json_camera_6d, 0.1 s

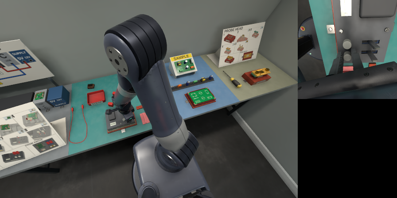R -126 122 723, 0 55 84, -54 -70 46, 22. Base. Head -17 57. Camera 732, 0 -55 -84
{"arm": {"position": [-0.126, 0.122, 0.723], "rotation": [-0.840, 0.455, -0.295, -0.542, -0.704, 0.459], "gripper": 0.022}, "base": [0.000, 0.000, 0.000], "head": [-0.303, 0.994]}

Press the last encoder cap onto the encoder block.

{"arm": {"position": [-0.126, 0.122, 0.724], "rotation": [-0.840, 0.455, -0.295, -0.543, -0.704, 0.459], "gripper": 0.028}, "base": [0.000, 0.000, 0.000], "head": [-0.302, 0.993]}
